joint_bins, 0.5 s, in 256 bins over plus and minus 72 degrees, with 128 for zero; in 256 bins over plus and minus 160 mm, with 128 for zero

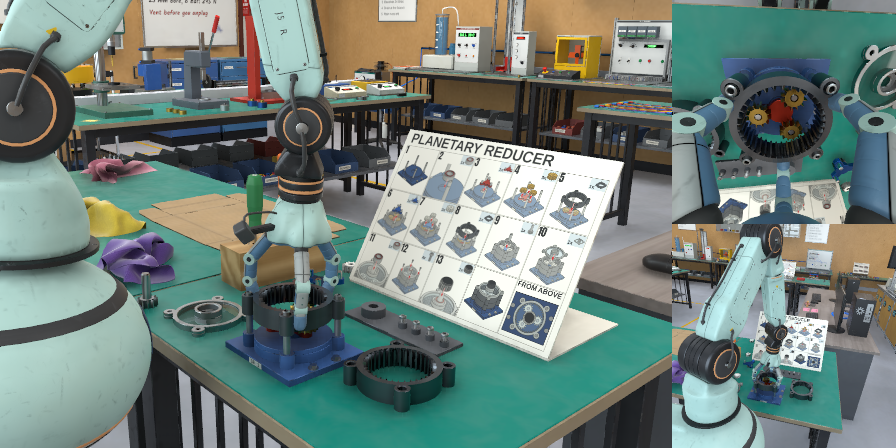R joints 20 28 137 24 15 -103, 304 -90 82, -2 10 -100, 50 86 7, 104, tips 0 -63 147, 52 29 147, -51 28 147. Torso joints 319. Base. Camera -257 -825 452, 63 73 -27, 75 -66 0

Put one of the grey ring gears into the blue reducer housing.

128 137 127 144 121 112 160 128 128 128 128 128 128 128 128 128 128 128 128 128
